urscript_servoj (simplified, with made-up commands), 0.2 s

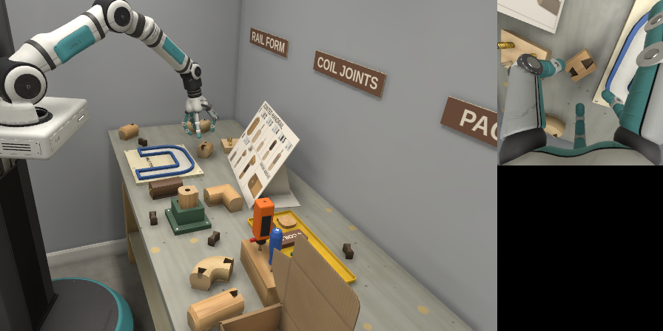R joints -50 56 73 -13 45 -104, 528 500 902, 19 -2 -98, -94 29 -19, 81, tips 0 -49 146, 112 -36 129, 28 40 147, -29 39 146, -112 -36 129. Torso joints 744. Base. Camera 639 -1047 1520, 6 89 -45, 100 -3 7
servoj([-0.8754, 0.9802, 1.2710, -0.2284, 0.7911, -1.8212])
rq_move(124)
set_thumb([0.000, -0.049, 0.146])
set_index([0.112, -0.036, 0.129])
set_middle([0.028, 0.040, 0.147])
set_ring([-0.029, 0.039, 0.146])
set_little([-0.112, -0.036, 0.129])
set_torso([0.744])
set_base([0.000, 0.000, 0.0000])

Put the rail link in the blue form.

servoj([-0.8837, 1.0364, 1.2249, -0.2594, 0.8137, -1.7920])
set_ring([-0.028, 0.039, 0.146])
set_little([-0.112, -0.037, 0.129])
set_base([0.000, 0.000, 0.0002])
